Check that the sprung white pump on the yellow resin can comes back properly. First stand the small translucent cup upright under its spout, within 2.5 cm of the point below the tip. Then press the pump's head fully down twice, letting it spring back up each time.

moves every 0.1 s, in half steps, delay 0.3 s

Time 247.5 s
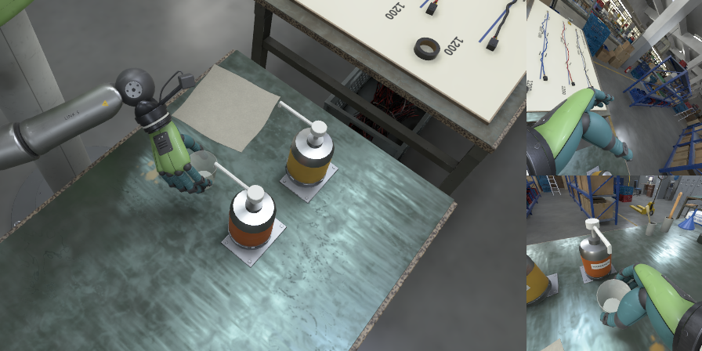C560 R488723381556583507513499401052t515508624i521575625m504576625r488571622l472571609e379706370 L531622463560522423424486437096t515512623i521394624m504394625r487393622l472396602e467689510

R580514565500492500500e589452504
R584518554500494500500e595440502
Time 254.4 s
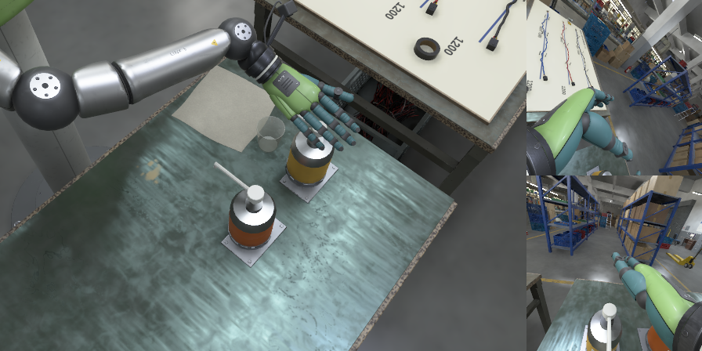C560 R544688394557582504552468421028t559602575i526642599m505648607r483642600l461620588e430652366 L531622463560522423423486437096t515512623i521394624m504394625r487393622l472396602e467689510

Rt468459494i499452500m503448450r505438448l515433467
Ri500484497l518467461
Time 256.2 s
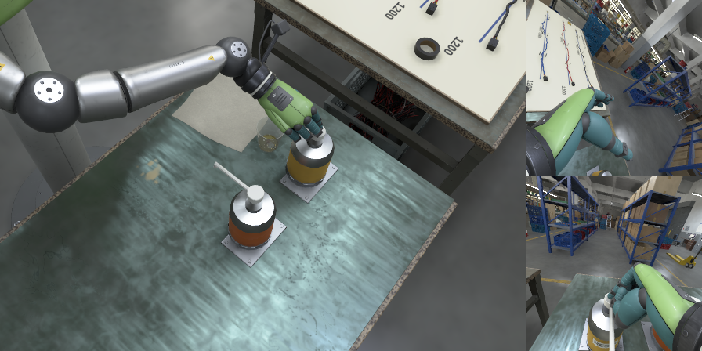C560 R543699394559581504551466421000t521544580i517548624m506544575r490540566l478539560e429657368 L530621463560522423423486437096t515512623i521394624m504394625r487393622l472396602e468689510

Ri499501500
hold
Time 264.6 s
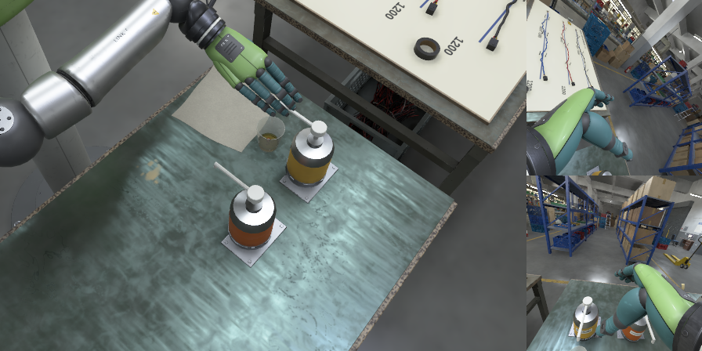C560 R518668394558582504552468421096t515487623i521606624m504606625r488607622l472604602e422646346 L531622463560522423423486437096t515512623i521394624m504394625r487393622l472396602e467689510

done
